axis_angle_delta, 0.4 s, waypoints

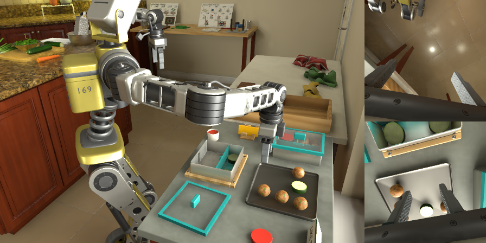R 453 -369 99, 0 0 -100, 67 74 0, 55. L 274 296 250, 0 0 -100, 0 100 0, 110. Base. Camera -46 -1061 637, 27 85 -45, 95 -32 -4

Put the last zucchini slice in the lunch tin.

right position: 5.7 -7.8 -1.4
left position: 0.0 0.0 0.0
base: 0.0 0.0 0.0
